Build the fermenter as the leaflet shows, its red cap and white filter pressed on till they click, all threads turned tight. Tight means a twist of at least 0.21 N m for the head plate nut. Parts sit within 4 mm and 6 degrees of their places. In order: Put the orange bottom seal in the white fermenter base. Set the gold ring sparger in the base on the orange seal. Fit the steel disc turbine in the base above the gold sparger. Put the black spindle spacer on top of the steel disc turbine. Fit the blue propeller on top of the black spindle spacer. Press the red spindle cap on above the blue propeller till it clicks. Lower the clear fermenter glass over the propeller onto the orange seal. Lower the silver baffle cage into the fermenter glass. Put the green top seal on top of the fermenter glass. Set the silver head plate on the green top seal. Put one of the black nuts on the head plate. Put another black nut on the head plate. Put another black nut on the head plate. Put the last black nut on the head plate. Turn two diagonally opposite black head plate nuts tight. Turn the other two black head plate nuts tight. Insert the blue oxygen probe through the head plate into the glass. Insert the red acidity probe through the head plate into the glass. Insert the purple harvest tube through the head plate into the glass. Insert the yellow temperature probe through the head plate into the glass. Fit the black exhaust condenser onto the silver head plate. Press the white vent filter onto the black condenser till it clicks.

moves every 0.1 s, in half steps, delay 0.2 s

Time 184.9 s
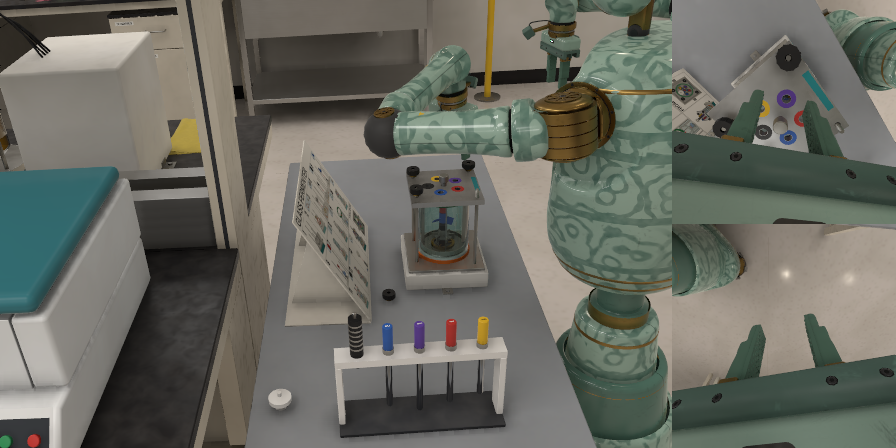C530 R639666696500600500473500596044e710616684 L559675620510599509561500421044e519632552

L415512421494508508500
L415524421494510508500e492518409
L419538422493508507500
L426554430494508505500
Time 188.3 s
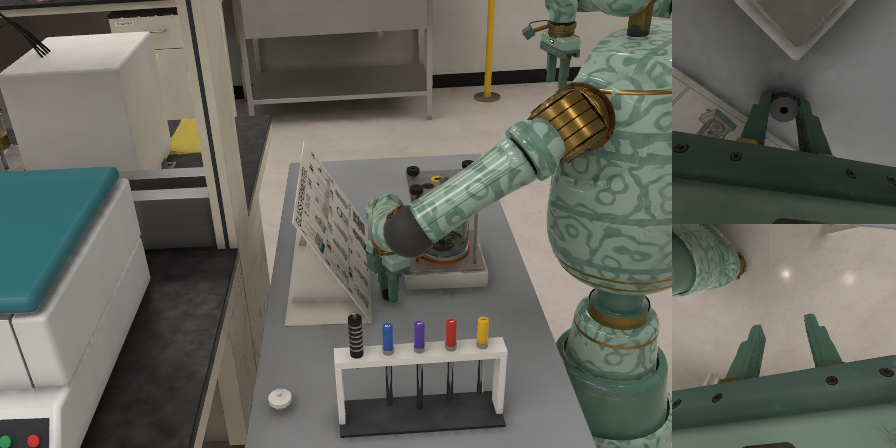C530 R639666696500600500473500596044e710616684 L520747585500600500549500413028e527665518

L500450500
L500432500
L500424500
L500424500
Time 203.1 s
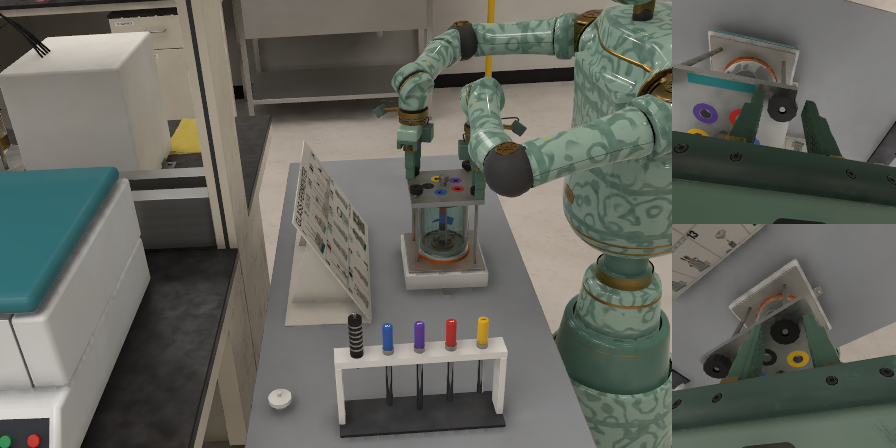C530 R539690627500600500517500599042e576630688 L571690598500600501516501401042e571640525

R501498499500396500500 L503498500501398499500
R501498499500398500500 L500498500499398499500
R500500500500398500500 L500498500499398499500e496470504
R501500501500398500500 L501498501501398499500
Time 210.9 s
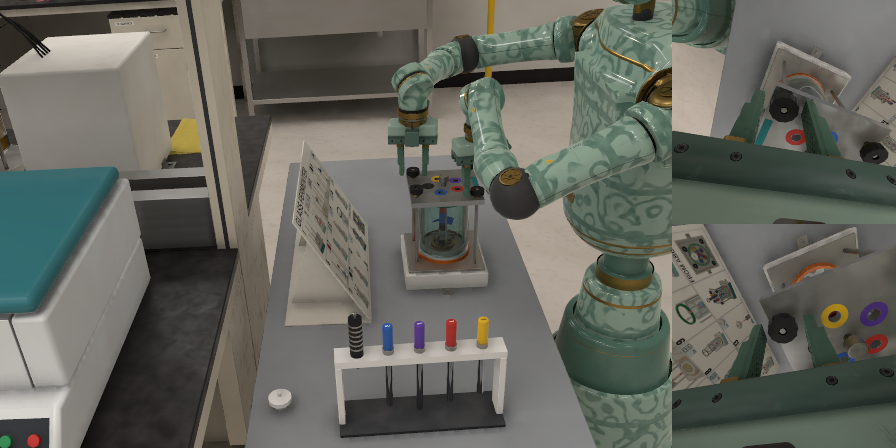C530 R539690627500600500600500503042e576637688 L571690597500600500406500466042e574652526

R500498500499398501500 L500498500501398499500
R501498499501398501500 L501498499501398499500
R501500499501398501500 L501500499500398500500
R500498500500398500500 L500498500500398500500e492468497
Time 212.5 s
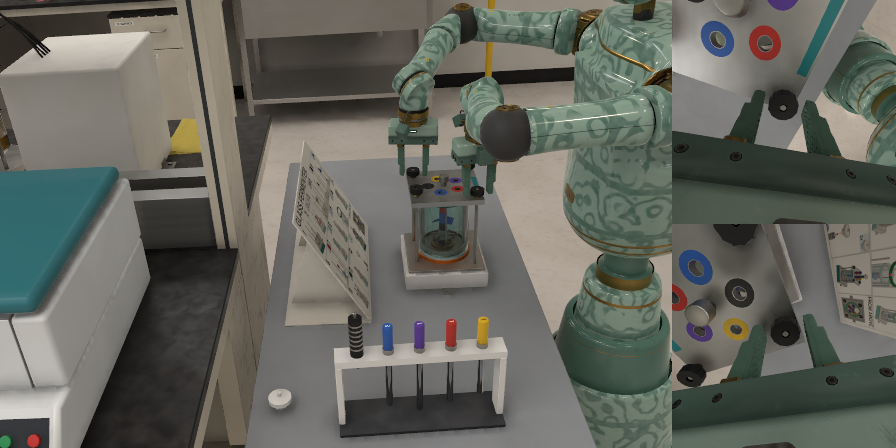C530 R539690627500600500400500496042e575619687 L571690598500600500593500535042e569622526

R501500501500398500500 L503498500500398500500
R503498500500398500500 L503498500499398499500
R503498500501396501500 L501498499499398499500
R500498500501398501500e499492496 L500498500500398500500
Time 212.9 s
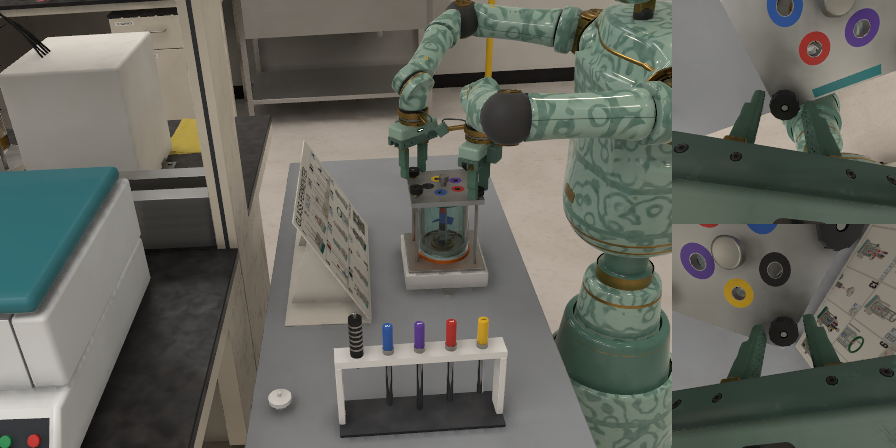C530 R539690627500600500440500420042e575616686 L571690598500600500532500595042e569615528

R500500500500400500500 L500500500500398500500
R500498500500398500500 L501500499501398499500
R500498500500420500500 L503498500501422499500
R503500500501464499500 L503498500500466500500
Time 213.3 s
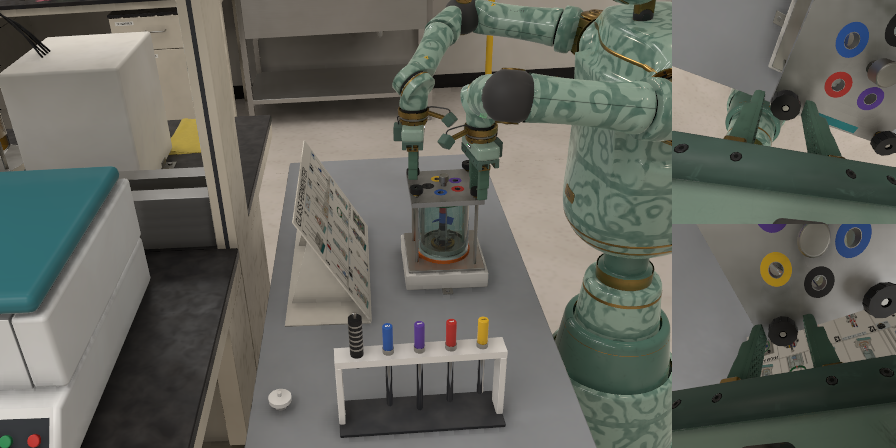C530 R539690627499600500505500400042e575614686 L571690598500600500464500593042e570607530

hold
L500498500500500500500
R500498500
hold
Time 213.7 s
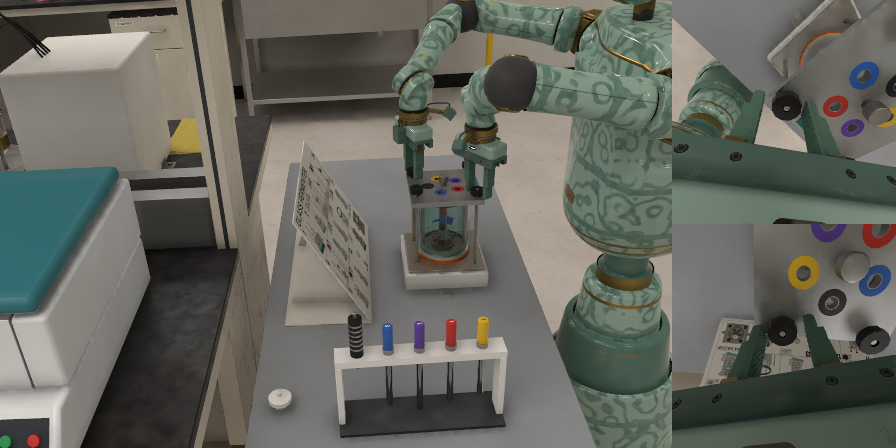C530 R539690627500600500530500405042e575613685 L571690598500600500441500581042e571605531

R501498499500500500481 L500500500500500500481
hold
hold
hold
R503500497499508501500 L503500497500508500500
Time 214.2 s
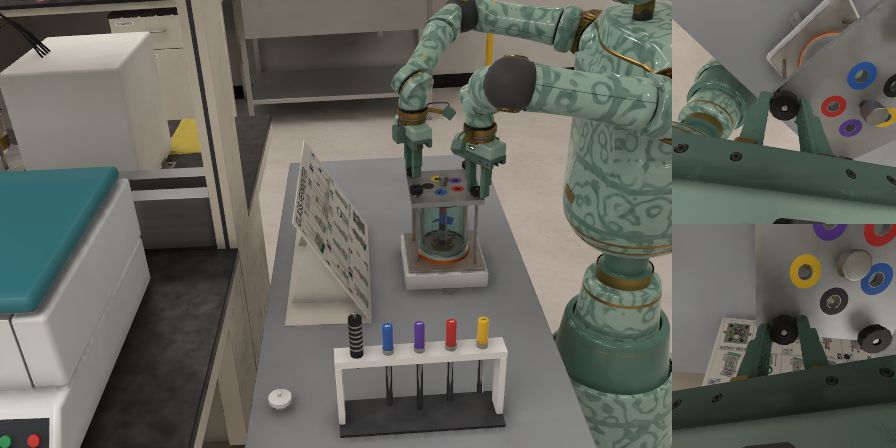C530 R539690627500600500530500405029e575613685 L571690598500600500441500581029e571605531

R503500497499544501492 L503500497500544500492e495520491
R503500497500582500500 L503500497500584500500
R503500497499600499500 L503500497501600501500
R503500497499604499500 L503500497501602501500
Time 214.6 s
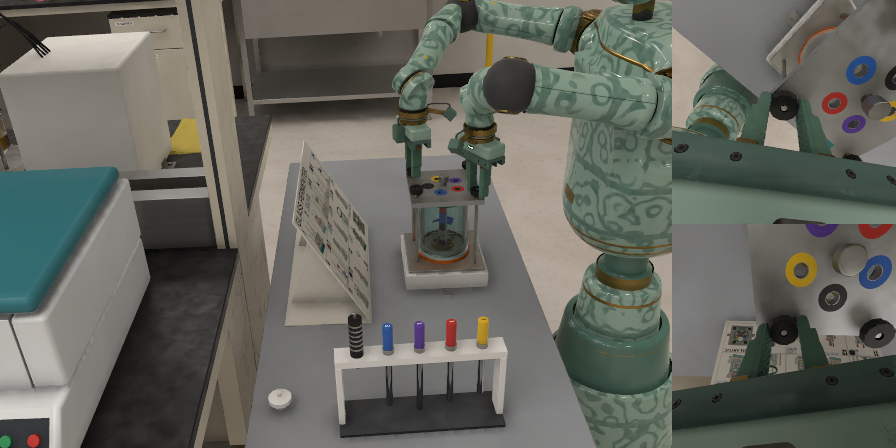C530 R539690627499600500508500400029e575614685 L571690598500600500462500592029e570609530

R503500497500604500500 L503500497501604501500e496538487
R503500497499604501500 L503500497501604501500
R503500497497604500500 L503500497501604501500
R503500497497604500500 L503500497500604500500e499538490
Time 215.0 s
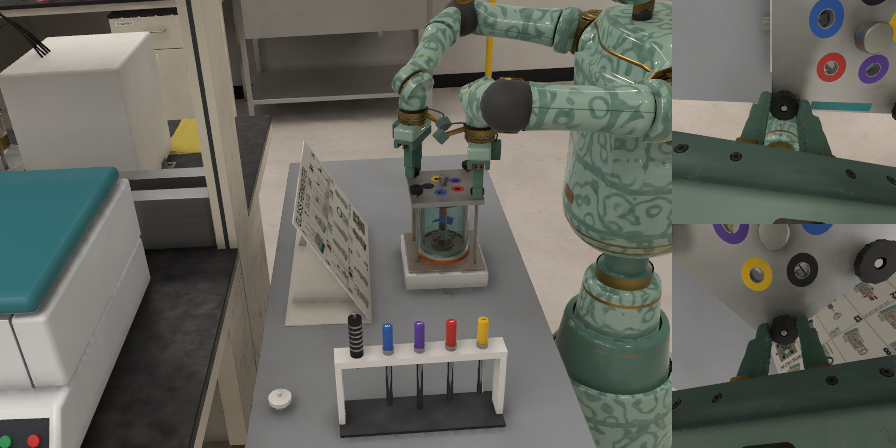C530 R539690627500600501428500431029e575616686 L571690598500600501546500589029e569616527

R503500497499602501500 L503500497500604500500
R503500497499600501500 L504500499500602500500
R503500497499600501500 L504500499499602501500
R503500497499602501500e501526507 L504500499501602501500e502540496
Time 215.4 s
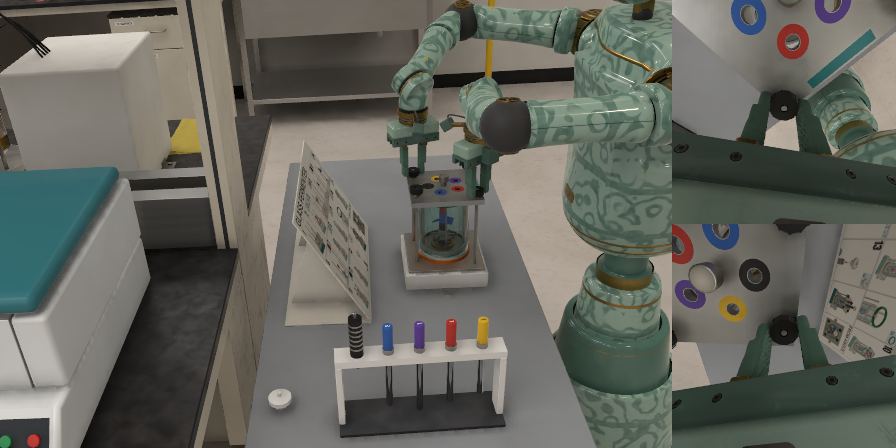C530 R538690627500600501400500493029e575619687 L571690598500600501592500538029e569624525

R503500497499602501500 L504500499501602501500
R503500497499602501500 L504500499501602501500
R503500497499602501500 L504500499501604501500
R503500497499602501500 L504500499501602501500e506540497
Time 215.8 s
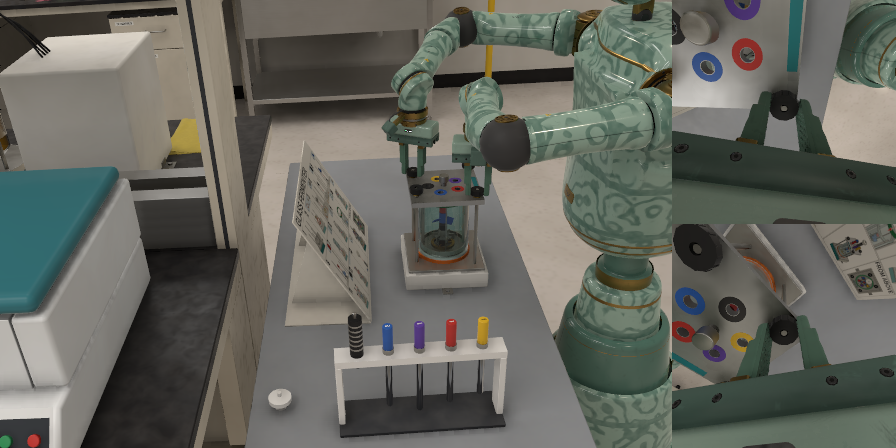C530 R538690627500600501425500566029e575624688 L571690598500600501592500462029e569631525

R503500497499604501500 L504500499501604501500
R503500497500600500500 L504500499501602501500
R504500496500602500500 L504500499501604501500
R504500496500602500500 L504500499501604501500e508538500
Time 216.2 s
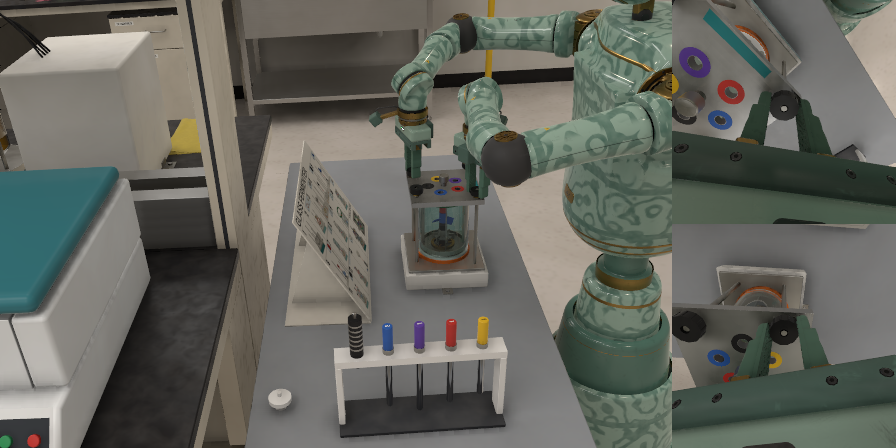C530 R538690627500600500493500600029e576628688 L571690598501600500538500408029e570638525

R504500496499600501500 L504500499501602501500
R504500496497602500500 L504500499501602501500
R504500496497602500500 L504500496501602501500e510538502
R503500494497600500500 L504500496500602500500
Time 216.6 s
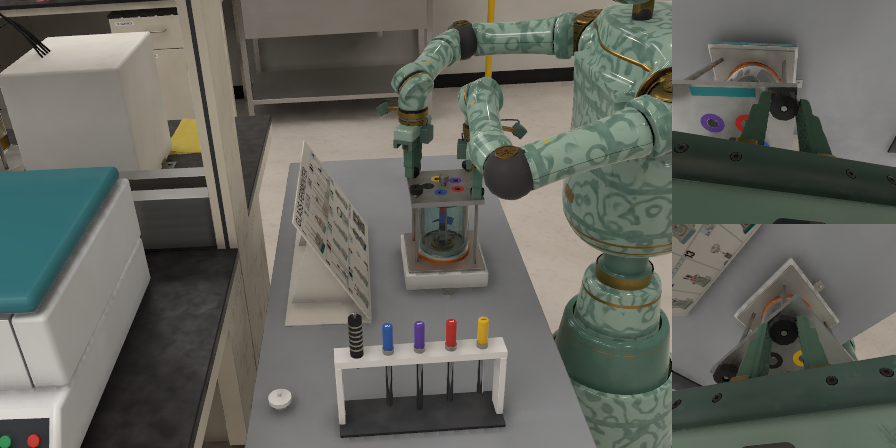C530 R538690627499600501566500575029e576633688 L571690598500600500461500408029e572645525

R503500494497602500500 L504500496500606500500
R503500494499602501500 L504500496500602500500e514536509
R503500494499604501500 L503500497500604500500
R503500494499594501500 L503500497500596500500
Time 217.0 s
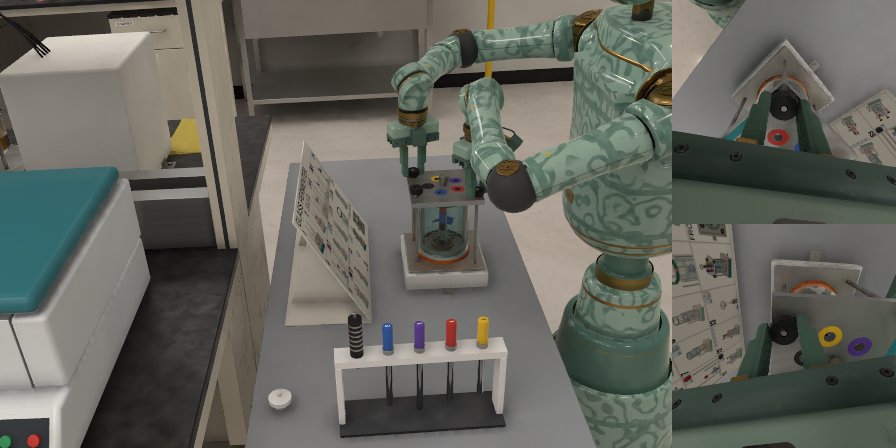C530 R538690628500600500600500506029e577638688 L571690598500600501407500463029e574653527

R502500496499558501500 L502500496500560500500
R502500496499518501500
hold
L502500496500500500500
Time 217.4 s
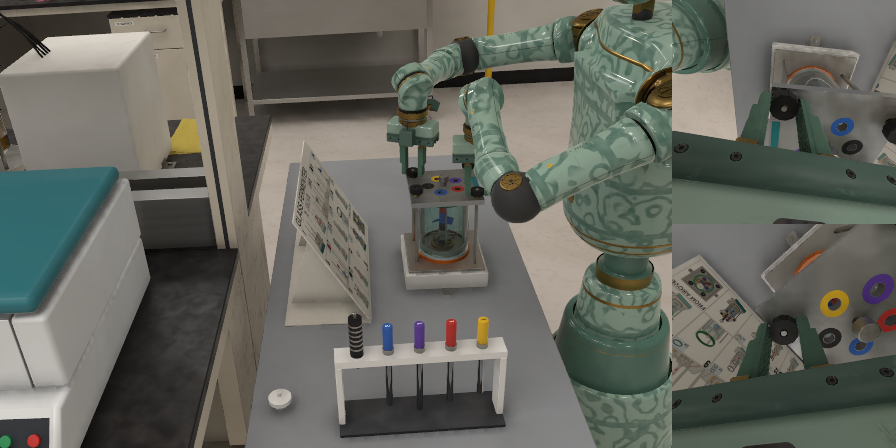C530 R539690628500600500588500452029e577641687 L571690598500600500402500517029e576657528

R503500494500500500513 L502500496500500500514
hold
hold
R500498500499498501500
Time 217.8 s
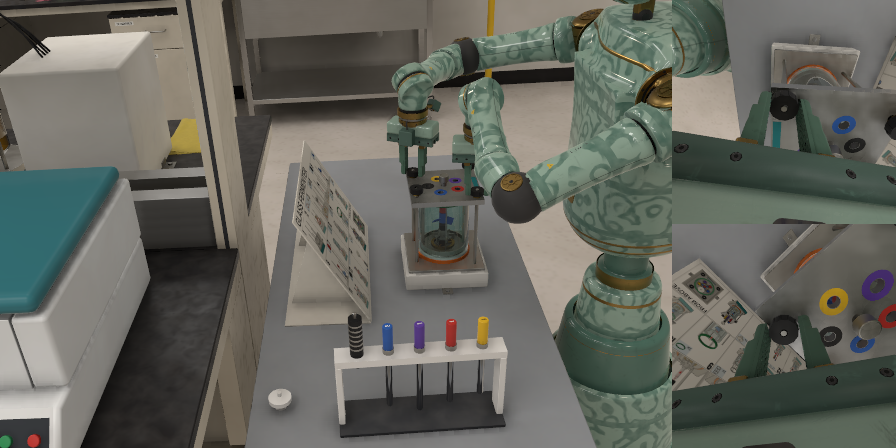C530 R539690627500600501588500452042e577641687 L571690598500600500402500518042e576657528

R500498503499492501500 L501500501500492500500
R501500501500456500500 L501500501500456500500e496490498
R501500499500418500500 L501498499500418500500
R500498500500402500500 L501498499500402500500
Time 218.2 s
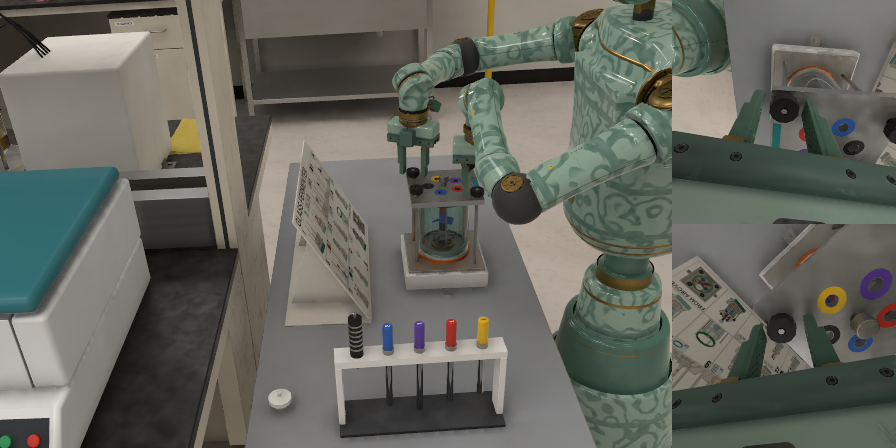C530 R539690627500600500594500466042e577640688 L571691598500600500400500503043e576656527

R501498501500398500500 L501498501500398500500e489470494
R500498500500398500500 L501498501500398500500
R500498500501398501500 L501500499500398500500
R501498499501398501500 L501500499501400499500
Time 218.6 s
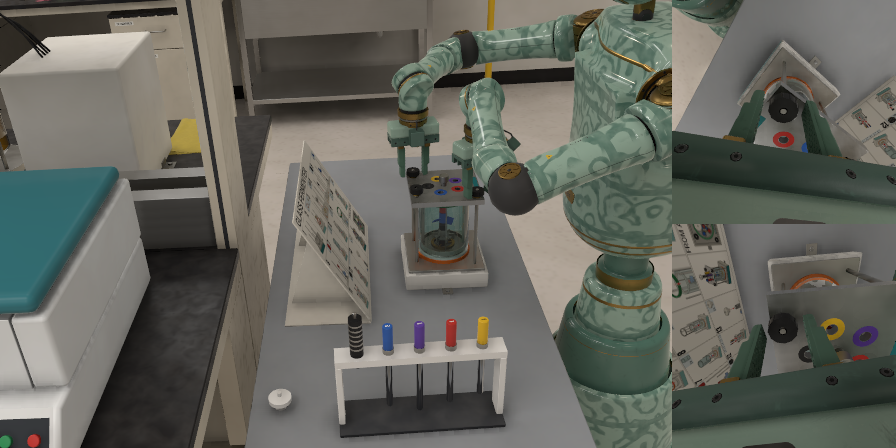C530 R539690627500600500591500541042e576635688 L571690598500600500427500432043e573649526

R503498500500398500500 L500498500501400499500e493472496
R501498499500400500500 L500498500500398500500
R500500500500398500500 L501498501500396500500
R500500500500398500500 L503498500500398497500
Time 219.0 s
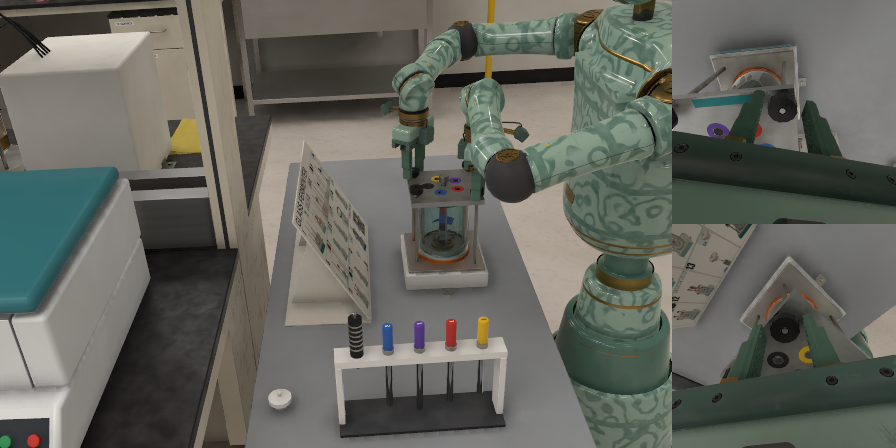C530 R539690627500600500544500590042e576629688 L571690598500600501486501401043e571641525

R500498500500398500500 L501498499500400497500e496474498
R503498500500398500500 L500500500500400500500
R501498501500398500500e500490500 L500500500500398500500
R500500500500398500500 L501498501500398500500
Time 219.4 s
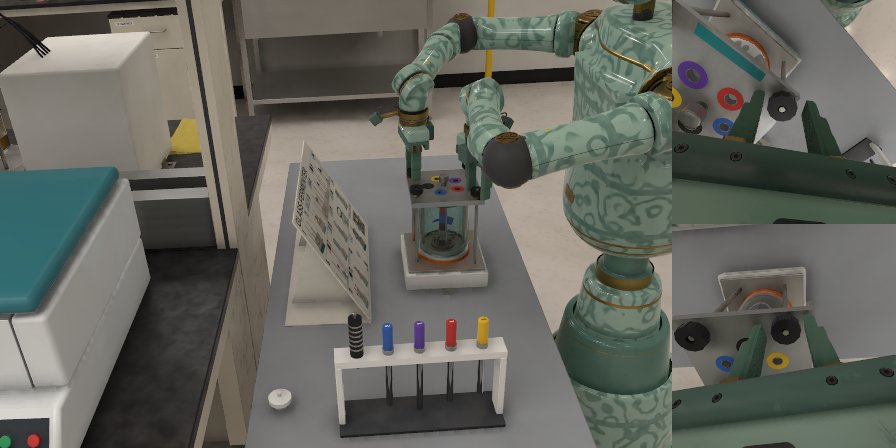C530 R539690627500600500467500595042e575625688 L571690598500600501561500420043e570635524

R500500500500400500500 L503498500500400500500
R501498501500398500500 L501498499501400499500
R503498500500398500500 L501498499500398497500
R501498499500400500500 L500500500500398497500e498474504
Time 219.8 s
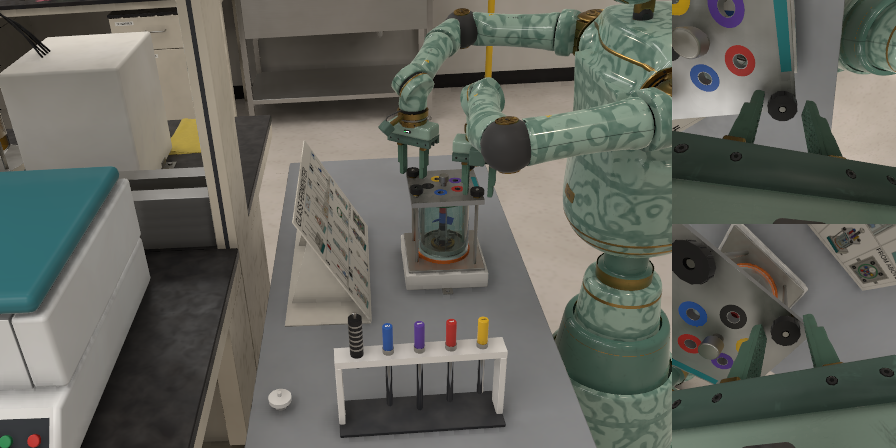C530 R539690627500600500410500544042e575622687 L571690598499600501599501487043e569627525

R500500500500398500500 L500500500500396500500
R500498500500398500500 L503498500500400500500
R501498499500398500500 L503498500500400500500
R503500500500398500500 L503498500500398497500
